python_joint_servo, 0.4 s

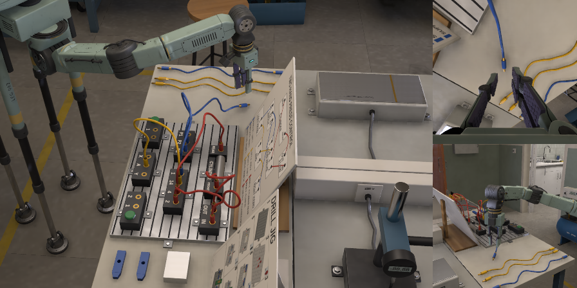R joints 2 108 -87 58 -75 98 165, 789 314 94, 2 6 -100, -96 29 0, 28. Torso joints 575. Base. Camera 1672 -865 1199, -48 56 -68, 77 64 -2
arm.servo_j([0.039, 1.889, -1.524, 1.012, -1.303, 1.718, 2.872])
arm.gripper.move(0.028)
torso.move(0.575)
base.move(0.000, 0.000, 0.000)

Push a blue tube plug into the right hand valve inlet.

arm.servo_j([0.163, 1.814, -1.525, 1.196, -1.327, 1.596, 2.864])
